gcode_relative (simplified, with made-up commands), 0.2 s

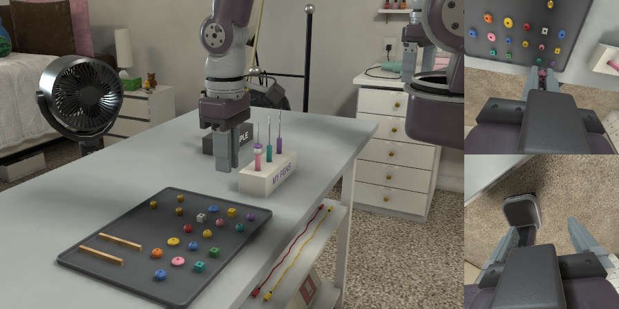R 313 -270 997, 0 0 -100, 0 -100 0, 94. L 376 327 914, -1 1 -100, 31 -95 -1, 16. Base. Camera -163 826 1206, 68 -65 -35, -69 -72 -1

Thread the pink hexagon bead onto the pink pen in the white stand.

T1 G91 G1 X0.0 Y-0.3 Z-0.1
T2 G91 G1 X19.0 Y-40.2 Z20.1 A0.0 B0.0 C0.0 S13.9
